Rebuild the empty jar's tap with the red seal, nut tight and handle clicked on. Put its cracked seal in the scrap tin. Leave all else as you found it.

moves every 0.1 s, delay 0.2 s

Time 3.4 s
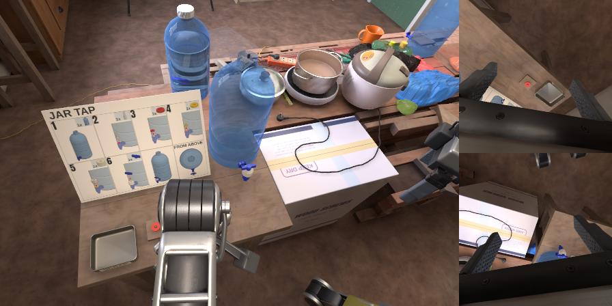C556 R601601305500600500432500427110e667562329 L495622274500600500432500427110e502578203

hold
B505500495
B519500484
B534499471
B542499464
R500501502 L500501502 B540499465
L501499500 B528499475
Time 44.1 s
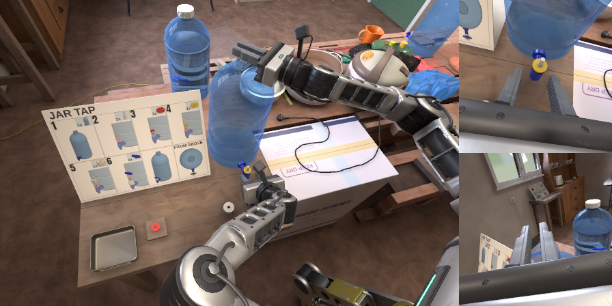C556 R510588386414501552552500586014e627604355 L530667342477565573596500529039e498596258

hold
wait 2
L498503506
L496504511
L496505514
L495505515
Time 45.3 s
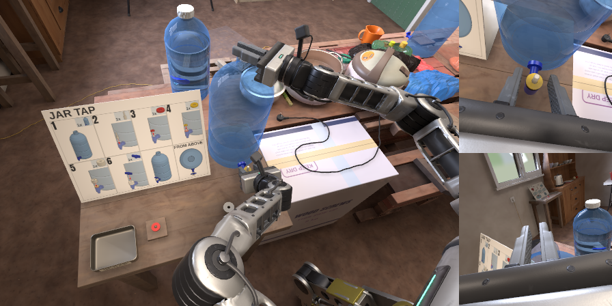C556 R510588386414501552552500586014e627604355 L528669350477565573596500530039e500599261

hold
hold
hold
hold
hold
L499494502e501492500
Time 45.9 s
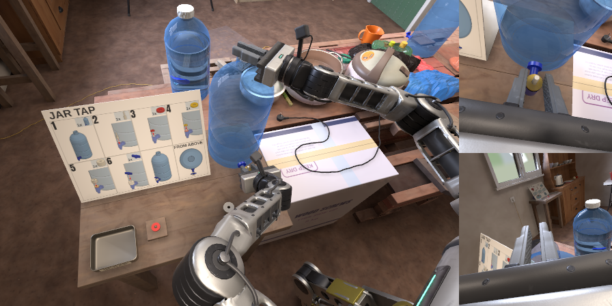C556 R510588386414501552552500586014e627604355 L528669349477564573596500529024e500598261

L499486502e500486498
L498483500e498486496
L495485497e495488493
L486492489e488489485
L475500480500499499500
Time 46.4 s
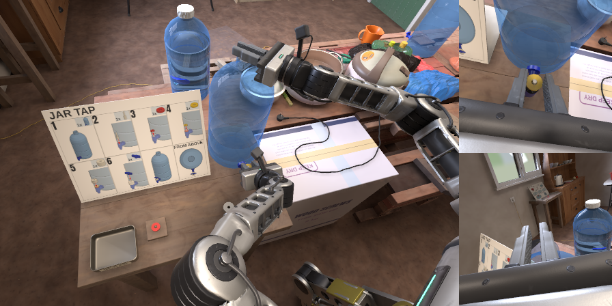C556 R510588386414501552552500586014e627604355 L527663349477564573596500530024e499593260

L468512473500497499500
L466521471500495500500
L465527470500494500500
L465529470500494500500
L466529470499494500500
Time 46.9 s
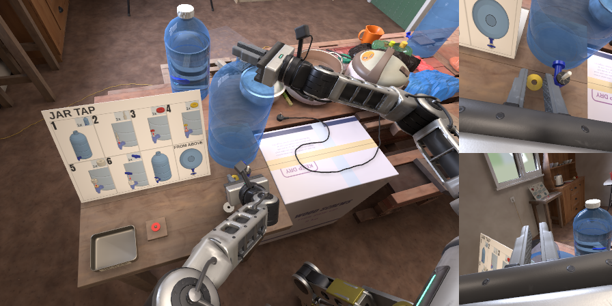C556 R510588386414501552552500586014e627604355 L513667335474564572594500534024e488596245

L468528472499493500500
L473526477500494500500
L480524484500496500500e492522479
L489523492
L496521498
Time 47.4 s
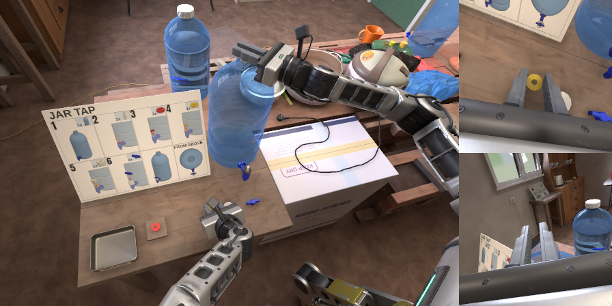C556 R510588386414501552552500586014e627604355 L497681319466564569589500545024e482607232

L499517501
L500511502
L499506502
L500503501499500500515
hold
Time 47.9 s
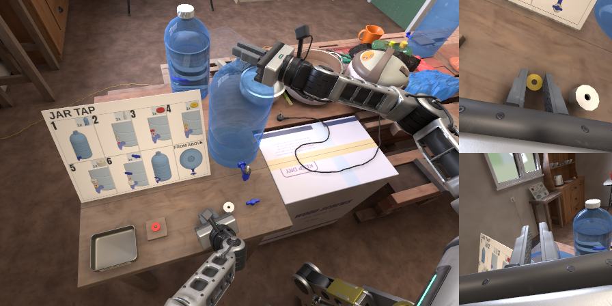C556 R510588386414501552552500586014e627604355 L495689317465564568589500546024e483612231

hold
hold
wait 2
L500492502
L503482504500501499500
L511475511500503500500
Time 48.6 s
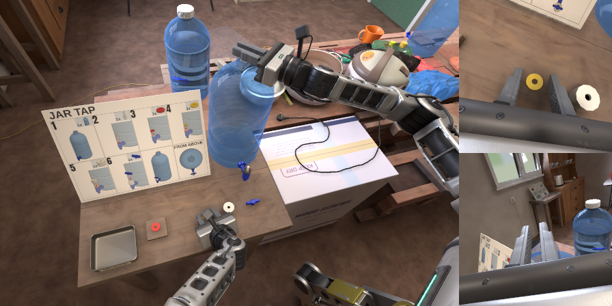C556 R510588386414501552552500586014e627604355 L496688317465564568589500546039e482611231

L523474518500506500500
L532473524500508500500
L537474527499509500500
L540479529500508500500
L542486530500506500500
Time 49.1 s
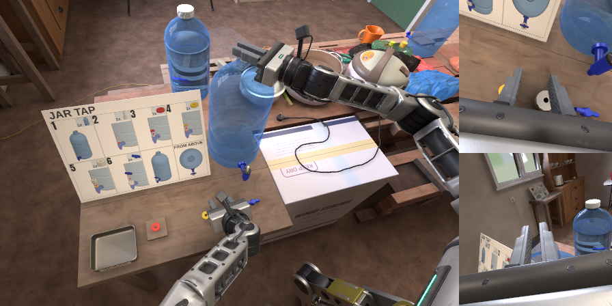C556 R510588386414501552552500586014e627604355 L509673327473564572594500535039e485602240

L540493528e523496535
L534499525e523498531
L523501518e518502522
L513501511
L506502505
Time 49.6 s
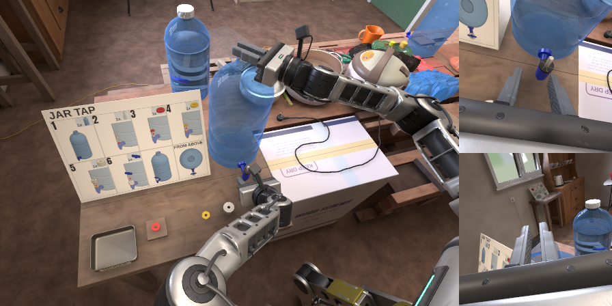C556 R510588386414501552552500586014e627605355 L528669341477564573595500530039e496600256

hold
hold
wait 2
L498502506
L496503512500501499500
L495505515
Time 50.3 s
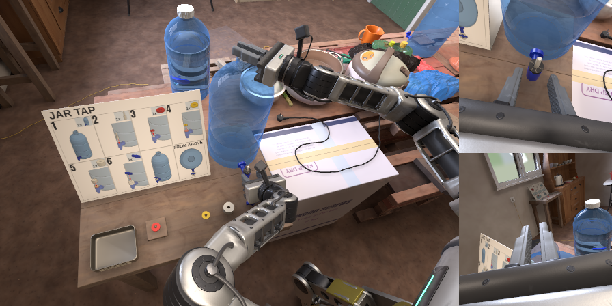C556 R510588386414501552552500586014e627605355 L530669342477564573595500530039e497601258

L495505516
L496504513
L497503508
L498502504
hold
